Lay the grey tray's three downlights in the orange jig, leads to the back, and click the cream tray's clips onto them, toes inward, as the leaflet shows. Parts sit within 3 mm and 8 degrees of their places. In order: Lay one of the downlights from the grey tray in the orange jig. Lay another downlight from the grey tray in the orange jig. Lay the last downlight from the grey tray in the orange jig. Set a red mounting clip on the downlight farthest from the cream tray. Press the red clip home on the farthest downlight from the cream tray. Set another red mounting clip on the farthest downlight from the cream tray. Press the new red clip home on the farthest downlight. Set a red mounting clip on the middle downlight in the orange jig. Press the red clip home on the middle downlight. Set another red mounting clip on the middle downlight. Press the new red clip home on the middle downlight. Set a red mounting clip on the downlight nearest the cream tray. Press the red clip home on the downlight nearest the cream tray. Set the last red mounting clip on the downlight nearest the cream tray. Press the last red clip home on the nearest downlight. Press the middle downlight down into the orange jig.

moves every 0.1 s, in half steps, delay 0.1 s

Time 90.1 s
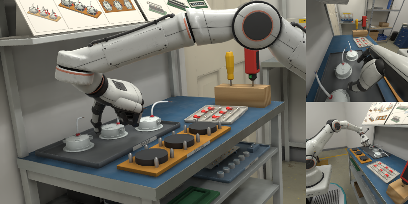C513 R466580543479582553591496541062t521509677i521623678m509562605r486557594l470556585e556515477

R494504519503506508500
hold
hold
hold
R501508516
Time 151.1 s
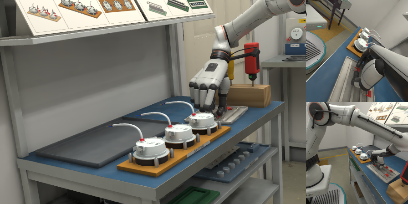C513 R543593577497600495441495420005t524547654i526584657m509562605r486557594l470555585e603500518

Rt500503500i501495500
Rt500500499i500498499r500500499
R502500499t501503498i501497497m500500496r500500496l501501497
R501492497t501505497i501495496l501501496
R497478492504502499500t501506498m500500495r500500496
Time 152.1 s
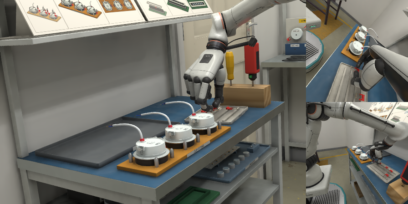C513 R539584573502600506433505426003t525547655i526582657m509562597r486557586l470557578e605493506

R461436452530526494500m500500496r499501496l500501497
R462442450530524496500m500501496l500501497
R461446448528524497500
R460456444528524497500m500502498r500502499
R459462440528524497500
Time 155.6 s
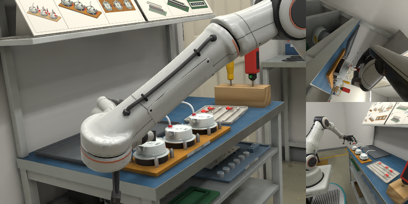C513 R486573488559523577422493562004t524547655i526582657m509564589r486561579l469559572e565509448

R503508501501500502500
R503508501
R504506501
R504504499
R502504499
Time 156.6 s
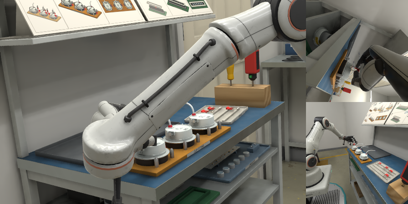C513 R487575489559523577422492562004t524548655i525582657m509564589r486561579l469559572e564510448

R504500501
R504498501
hold
hold
hold
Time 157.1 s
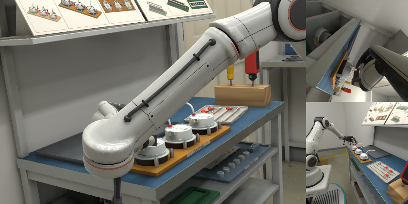C513 R487575489559523577422492562004t524548655i525582657m509564589r486561579l469559572e564510448

hold
R503500495
R504500492t502506498i501495498
Rt500502499i500498499
Rt500499500i500501500
Rt500498500
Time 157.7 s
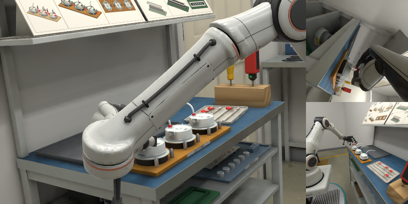C513 R487575488559523577422492562004t524548655i525582658m509564589r486561579l469559572e564510448

Rt500497500i500502500
Rt500494500i499508500m500498506r500497504l500500503
Rt500496500i499507499m500497510r500496505l500498504
Rt500499500m500498511r500497509l501497508
Rm500500509r500499507l501498507
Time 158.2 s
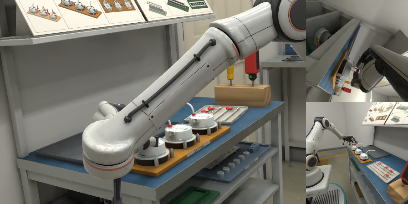C513 R487575488559523577422492562012t524542655i525589657m509562595r486558583l469558575e564510448

Rr500500506
R504500499498500501500t500499500i500502500m500500503l500500502
R504500499493500504500m499500502r500500503l500500502
R503498501488500508500i500501500
R503498501479498513500r500500502l501500502
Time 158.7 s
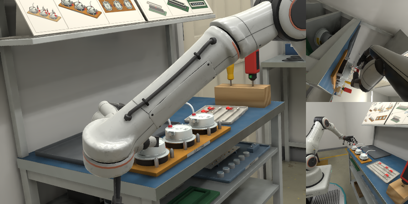C513 R487576488559525577422492562013t524542655i525592657m509561605r486557592l469556583e565509448

R504498501472498518500
R507496502469498521500
R506496504468498524500
R505496503468496524500
R507496502468496524500
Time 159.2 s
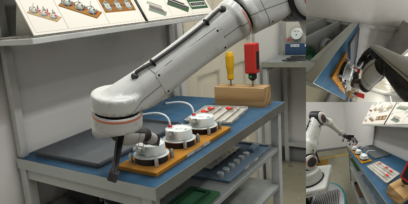C513 R487577488552551568422495563014t524542655i525592657m508562605r486557594l470556585e574500453

R508496504468496524500
R508496504468496524500
R508498504468496524500
R506498506468496524500
R508498506470494523500
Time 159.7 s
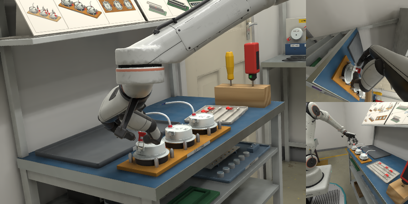C513 R487578488536578551421496561013t524542655i525592657m508562605r486557594l470556585e589491460

R508500506470494523500
R508500506468496524500
R509500508468496524500
R509500508472494522500
R508502506474494522500
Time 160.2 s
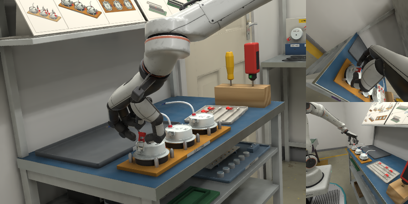C513 R487579488516595527419497558013t524542655i525592657m508562605r486557594l470556585e606485467

R508502504479498518500
R506502504485498513500
R505500503
R504500501499500503500
hold
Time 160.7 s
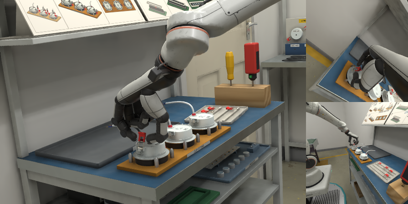C513 R488579488502599511418495556013t524542655i525592657m508562605r486557594l470556585e617483469

hold
R504492501500502500500
R507486502t500503500i500497500
R505488503500502500500t500505500i500495500
Ri500495500
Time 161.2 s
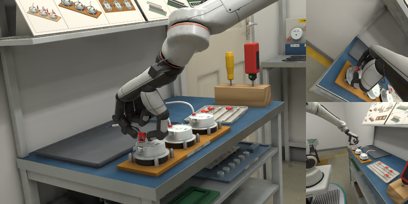C513 R488578489502599511418495557011t524543655i525591657m508561605r486557594l470556585e618483469

Rt500503500i500495500
Rt500502500i500494500
R504500499t500502500i501494500
Rt500498500i500499499
Rt500499499i500499498m500501499r500500499l500500499
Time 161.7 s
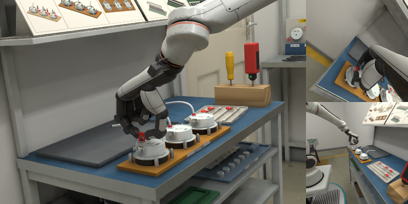C513 R488577489502599511418495558004t524547655i525585658m508561605r486557594l470556585e617483469

Rr500500498l500500498
Rt500502500i500498500m500500498
Rr500500498
hold
Rm500500499l500500499
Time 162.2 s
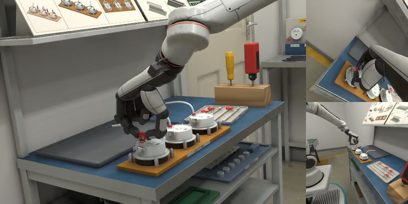C513 R488577489502599511418495558005t524546655i525584657m509562603r486557591l470556583e618483469

R501500497
R497500491
R490498482
R486500477
R486506477
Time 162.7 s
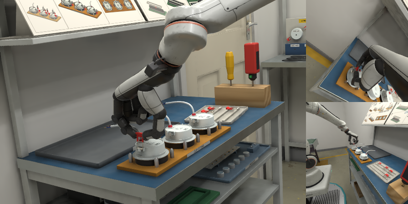C513 R486577486502599511418495558005t524546655i525584657m509562602r486557591l469556582e616483469

R488512477
R489514479
R490518482
R493518485t500501499
R497512492t500500499i500499500
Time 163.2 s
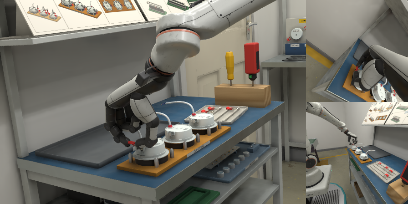C513 R482580481502599511419495558005t524546655i525584657m509562602r486557591l469556582e611484468

Rt500499500i500501500
Rt500499500i500502500
Rt500498501i500503500
Rt500497500i499503500
Ri499504500m500500501r500500501l500500501
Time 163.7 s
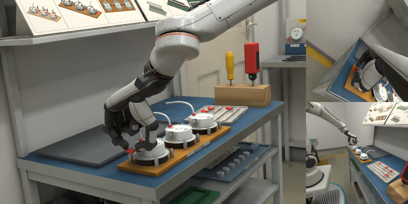C513 R482581481502599511418495558008t524545655i525587657m509562602r486557591l469556582e610484468

Rm500500502r500500502l500500502
Rt501500500i500501499m500500503
Rr500500502l501500501
R504500499
R511500502497500505500t500501500
R521500506495500510500l500500501
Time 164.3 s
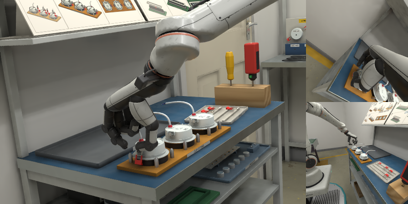C513 R482581481502599511418495558011t525543655i525590657m509561605r486557594l470556584e610484468

R533500510492500513500
R537498509492498515500
R532500508494498513500
R523500507495500510500
R513502502496500506500
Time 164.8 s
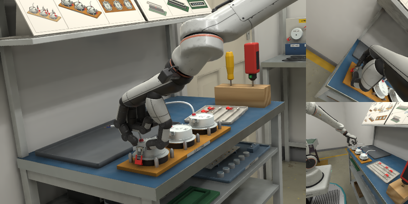C513 R488581483490599505419489557010t525544655i525590657m509561605r486557594l470556585e622483469

hold
hold
R502500499
hold
R502500499500496500500
R504502499500492500500
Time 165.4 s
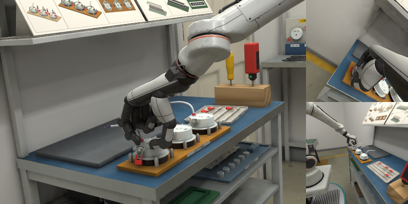C513 R489581483488599504419488557010t525544655i525590657m509561605r486557594l470556585e625483470

R504506499
R504508499500496500500
R504510499
R504508499
R504508499
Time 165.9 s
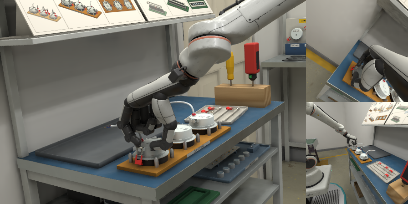C513 R489582483488599503416488553010t525544655i525590657m509561605r486557594l470556585e625483470

R502508499
hold
hold
hold
R503506497i500501501
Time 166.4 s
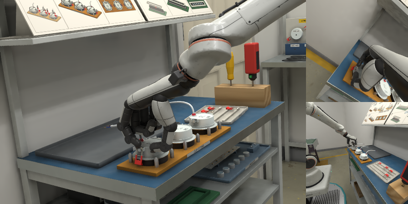C513 R489583483488599503416488554010t525544655i525589656m509561605r486557594l470556585e625483470

R503508497
R504508499
Ri499501502
hold
hold
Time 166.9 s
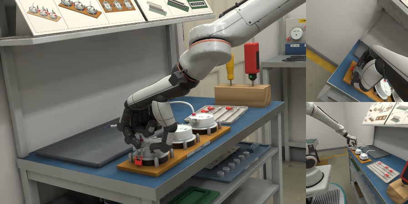C513 R489583483488599503416488554010t525544655i525589656m509561605r486557594l470556585e625483470

R504500499
R506490500
R513476506500504500500
R522464516500510500500
R541458535501518497500i500499499
R557458550503528495500
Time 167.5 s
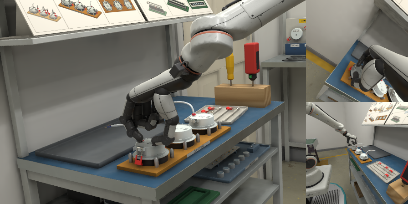C513 R491578485488599503418488556011t525544655i524591658m509562605r486557594l470556585e628483470

R567458562503532495500
R569466567503534495500
R565476575502534493500
R562486585501536491500
R557498588501534491500
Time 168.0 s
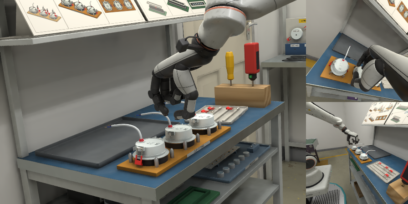C513 R508569502492599507437490577010t525544655i525590657m509562605r486557594l470556585e640485469

R554506592501534491500
R550512593503534491500
R546518594503534491500
R544524593503532491500
R543526595503532491500
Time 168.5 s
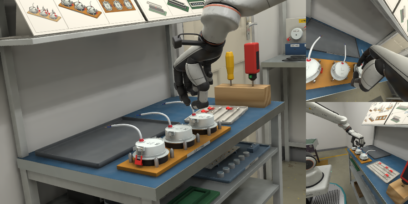C513 R522570526502600507463494593010t525544655i525590657m509562605r486557594l470556585e638484466

R543526595503532491500
R545526595503532491500
R547524596504532492500
R547524596506532492500
R548522593506532492500
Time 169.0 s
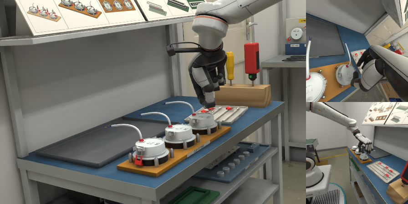C513 R534577551511599504492497600010t525544655i525590657m509562605r486557594l470556585e626483469

R551522595504532492500
R553520596503532495500
R555518593503532495500
R557514593503532495500
R558512590503532495500
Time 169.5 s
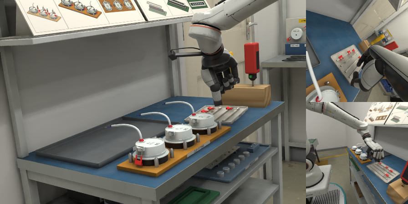C513 R548582575517599500521496598010t525544655i525590657m509562605r486557594l470556585e613484478

R559512588503532495500
R555510581503530495500
R545506565501522496500
R531504542501514497500
R518504521503508497500
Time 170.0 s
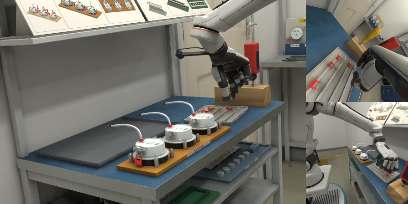C513 R562584596519598494546496589010t525544655i525590657m509562605r486557594l470556585e605488492

hold
R502500499502500499500
hold
hold
R499502498498498494500
